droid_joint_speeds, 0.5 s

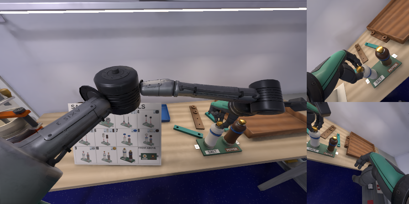R joints 104 116 -77 127 92 -74 13, 342 -445 270, 0 0 -100, 100 -1 0, 28, tips 15 25 125, 24 68 125, 7 68 125, -10 40 66, -22 39 60. L joints 99 -8 -92 80 58 -91 94, 461 -185 180, -1 -1 -100, -100 -10 1, 19, tips 16 -28 124, 24 -62 125, 6 -62 126, -10 -40 66, -21 -39 60. Torso joints 290. Base. Camera 121 19 509, 78 19 -60, 22 -98 -2

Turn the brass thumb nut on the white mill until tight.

[0.00, 0.01, -0.01, 0.00, 0.00, 0.01, -0.01, 0.72, 0.000, 0.000, 0.000, 0.000, 0.000, 0.000, 0.000, 0.000, 0.000, 0.000, 0.000, 0.000, 0.000, 0.000, 0.000, -0.17, 0.49, 0.14, 0.22, 0.40, 0.97, -1.97, 0.98, 0.004, -0.029, -0.008, -0.002, 0.009, -0.002, 0.002, 0.017, -0.006, 0.000, 0.000, -0.005, 0.001, 0.000, -0.006, 0.004, 0.000, 0.000, 0.000]
